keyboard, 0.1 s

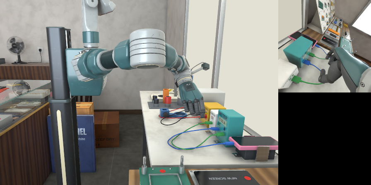R 235 259 726, 26 97 0, 3 0 -100, 24, tips 16 20 107, 16 74 108, 7 44 74, -10 40 66, -22 39 59. Base. Camera 358, 0 22 97, 100 -1 0

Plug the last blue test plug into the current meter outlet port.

> a13 r14 l1
